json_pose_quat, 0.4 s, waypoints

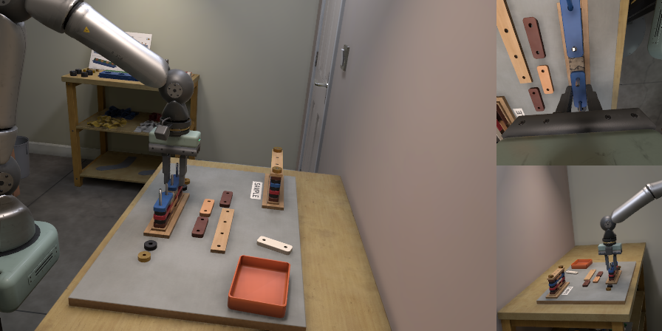R 132 -389 86, 0 0 -100, 2 100 0, 25. Base. Camera -752 -579 501, 93 2 -38, 5 -99 8
{"arm": {"position": [0.132, -0.389, 0.086], "rotation": [0.000, -0.011, -1.000, 0.000], "gripper": 0.025}, "base": [0.000, 0.000, 0.000]}

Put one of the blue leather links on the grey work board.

{"arm": {"position": [0.135, -0.391, 0.145], "rotation": [0.001, -0.011, -1.000, 0.000], "gripper": 0.023}}
